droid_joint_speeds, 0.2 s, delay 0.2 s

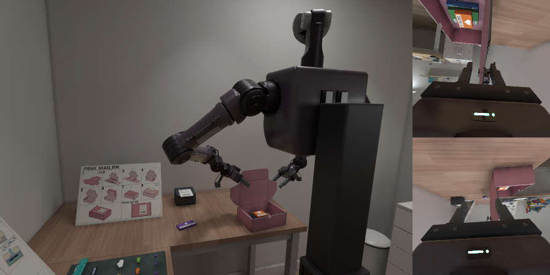R joints 58 47 -98 61 -40 50 14, 478 -209 144, -7 82 -57, -100 -8 0, 65. L joints 25 49 -56 99 -44 8 27, 408 42 199, 6 -82 -57, 100 8 0, 40. Torso joints 931. Base. Camera -559 563 602, 94 -29 -15, -29 -96 2

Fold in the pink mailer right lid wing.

[0.00, 0.01, 0.00, 0.01, 0.00, -0.01, 0.00, 0.41, -0.01, 0.01, 0.00, 0.01, 0.00, 0.00, 0.00, 0.99, 0.000, 0.000, 0.000, 0.00]
